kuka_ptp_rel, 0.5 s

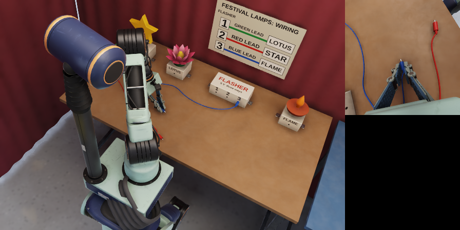R joints -43 29 -11 118 -23 45 150, 398 128 25, 6 -39 -92, -98 13 -12, 12. Torso joints 244. Base. Camera -525 -355 1273, 57 26 -78, 49 -87 7

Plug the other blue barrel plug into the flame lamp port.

PTP_REL {A1 6.33, A2 -7.26, A3 -0.20, A4 3.30, A5 -2.34, A6 0.59, A7 -14.63}
GRIP(0.0)
